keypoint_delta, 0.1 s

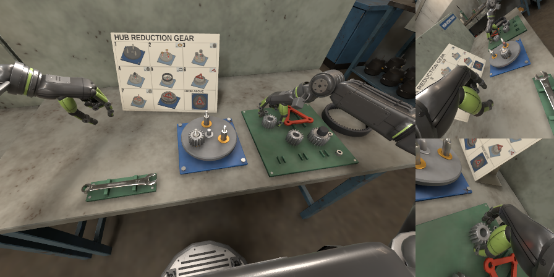R 244 452 479, -1 100 0, -68 -1 73, 60, tips 15 9 125, 24 84 125, 7 85 126, -10 41 66, -21 39 60. L -293 316 341, 15 98 9, -86 17 -49, 17, tips 15 -24 124, 15 -69 125, 6 -44 75, -10 -40 66, -22 -39 60. Base. Head -9 50. Camera 488, 0 77 64, 100 0 0

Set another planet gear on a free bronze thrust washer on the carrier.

R500500500494500507506500494t500504500i500496500m500496500r500500500l500500500 L500500500496501498504499502t500500500i500500500m500500500l501500500 B500500500
